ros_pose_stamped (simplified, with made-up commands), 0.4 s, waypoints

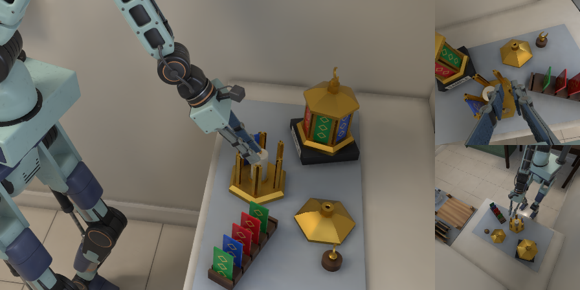R 558 152 180, 56 17 -81, 29 -96 0, 19. Base. Camera 836 -681 1073, -28 65 -71, 92 40 0
pose: {position: {x: 0.5580, y: 0.1517, z: 0.1802}, orientation: {x: -0.941, y: -0.140, z: -0.306, w: 0.044}}
gripper: {position: 0.0190}
base: {forward: 0.0000, left: 0.0000, turn_left: 0.000}

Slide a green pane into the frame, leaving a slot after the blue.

pose: {position: {x: 0.5937, y: 0.0656, z: 0.1689}, orientation: {x: -0.947, y: 0.076, z: -0.308, w: -0.043}}
gripper: {position: 0.0220}
base: {forward: 0.0000, left: 0.0001, turn_left: 0.000}
